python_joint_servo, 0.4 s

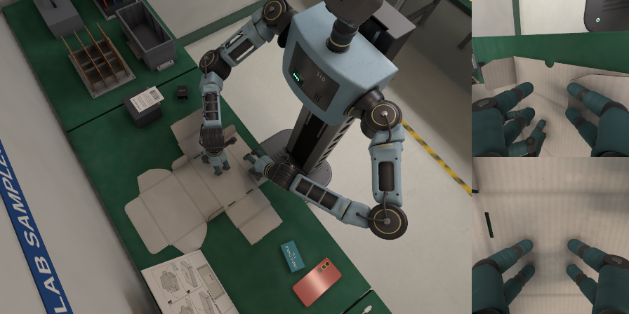R joints 52 17 -66 88 53 -98 -31, 456 -34 18, 0 0 -100, -4 100 0, 42, tips 19 -29 131, 19 29 131, -19 29 131, -19 -29 131. L joints 70 59 -102 126 -97 34 152, 342 46 47, 3 -67 -74, -3 74 -67, 40, tips 19 28 131, 19 -28 131, -19 -28 131, -19 28 131. Torso joints 684. Base. Camera 663 366 1102, -24 -32 -91, -83 56 2
right.servo_j([0.907, 0.290, -1.160, 1.534, 0.930, -1.703, -0.547])
right.gripper.move(0.042)
right.move_thumb(0.019, -0.029, 0.131)
right.move_index(0.019, 0.029, 0.131)
right.move_middle(-0.019, 0.029, 0.131)
right.move_ring(-0.019, -0.029, 0.131)
left.servo_j([1.220, 1.032, -1.778, 2.199, -1.699, 0.596, 2.652])
left.gripper.move(0.040)
left.move_thumb(0.019, 0.028, 0.131)
left.move_index(0.019, -0.028, 0.131)
left.move_middle(-0.019, -0.028, 0.131)
left.move_ring(-0.019, 0.028, 0.131)
torso.move(0.684)
base.move(0.000, 0.000, 0.000)

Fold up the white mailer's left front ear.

right.servo_j([0.896, 0.292, -1.169, 1.522, 0.919, -1.685, -0.550])
right.gripper.move(0.044)
right.move_thumb(0.020, -0.029, 0.131)
right.move_index(0.019, 0.031, 0.131)
right.move_middle(-0.019, 0.025, 0.131)
left.servo_j([1.292, 1.150, -1.723, 2.282, -1.571, 0.700, 2.593])
left.gripper.move(0.041)
left.move_index(0.019, -0.029, 0.131)
